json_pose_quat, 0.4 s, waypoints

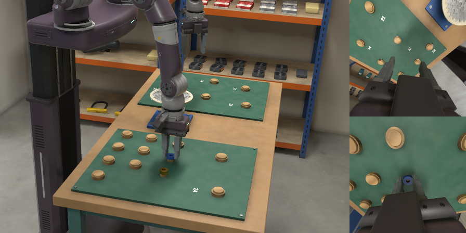R 439 -293 28, 1 0 -100, 100 1 1, 27. L 345 216 198, 1 0 -100, -83 -56 -1, 67. Base. Camera 863 -1600 793, -28 86 -42, 95 32 4
{"right": {"position": [0.439, -0.293, 0.028], "rotation": [0.003, 0.702, 0.712, 0.001], "gripper": 0.027}, "left": {"position": [0.345, 0.216, 0.198], "rotation": [0.002, -0.884, 0.468, -0.003], "gripper": 0.067}, "base": [0.000, 0.000, 0.000]}

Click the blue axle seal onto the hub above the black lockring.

{"right": {"position": [0.397, -0.173, 0.126], "gripper": 0.016}, "left": {"rotation": [0.001, -0.884, 0.468, -0.004]}}
